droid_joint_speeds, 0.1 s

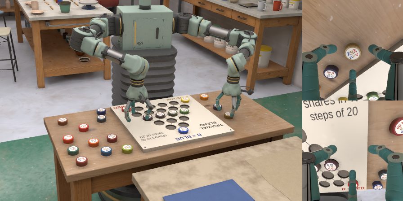R joints 96 30 -109 91 -111 87 -29, 537 -162 75, 0 0 -100, -46 -89 0, 78, tips 0 -47 146, 41 24 147, -41 23 147. L joints 80 52 -92 96 -127 98 6, 507 314 41, 0 0 -100, 99 -17 0, 78, tips 0 47 146, 41 -24 146, -41 -23 146. Torso joints 382. Base. Camera 2012 -537 853, -87 26 -42, 27 96 4

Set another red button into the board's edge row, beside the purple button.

[-0.09, 0.12, -0.06, -0.66, 0.12, -0.04, -0.59, 0.45, 0.000, 0.000, 0.000, 0.000, 0.000, 0.000, 0.000, 0.000, 0.000, 0.00, 0.00, 0.00, 0.00, 0.00, 0.00, 0.00, 0.45, 0.000, 0.000, 0.000, 0.000, 0.000, 0.000, 0.000, 0.000, 0.000, 0.000, 0.000, 0.000, 0.00]
